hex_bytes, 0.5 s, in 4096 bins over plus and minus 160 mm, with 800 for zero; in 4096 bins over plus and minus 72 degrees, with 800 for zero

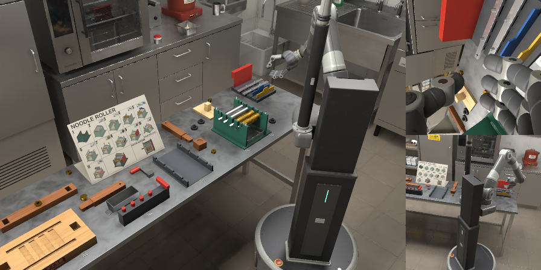R 425 1070 2140, -75 62 23, 57 78 -26, 22, tips 0 -24 176, 30 22 178, 0 21 179, -30 21 179. Base. Camera 2115, 0 59 81, 100 -1 0

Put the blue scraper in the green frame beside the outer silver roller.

87E8B2A554A387097EEA68008057F48007F57FF8008037F98008047FF800800800
